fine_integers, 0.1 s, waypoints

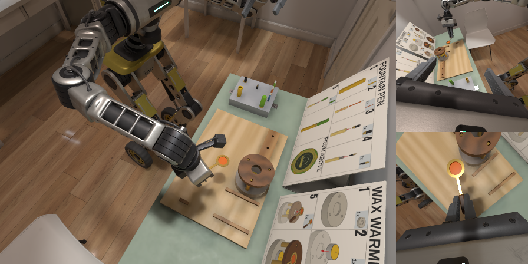R 557 -370 136, 13 35 -93, 93 -37 0, 11. L 429 122 321, 8 -91 -41, -89 12 -43, 110. Camera 715 -628 747, -33 48 -82, 81 58 2
55672,-36991,13604,-23951,-16179,-4563,1097,42897,12190,32150,12471,-19046,12939,11000

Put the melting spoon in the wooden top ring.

56762,-34301,13730,-26445,-12579,-5126,0,42910,12202,32145,12476,-19045,12939,11000
